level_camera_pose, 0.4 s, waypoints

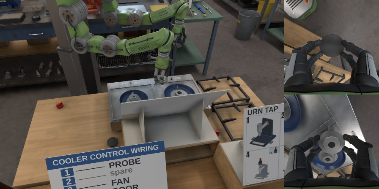R 106 719 947, -1 100 0, 40 0 92, 57, tips 19 -36 146, 18 37 146, -18 36 146, -18 -36 146. L 246 716 1354, 0 100 -1, 78 0 63, 49, tips 19 32 146, 18 -33 147, -18 -32 147, -18 35 146. Base. Camera 880, 0 66 75, 100 1 0
R526680487499600500540500592057t500500500i500500500m500500500r500500500 L561679589500600499578500563049t500500500i500500500m500500500r500500500 B500500500

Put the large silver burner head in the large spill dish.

R539681479500600501578500563042t500517496i502474494m502475494r502525494 L562679589500600500578500563035t499484496i500526493m500525493r500474493
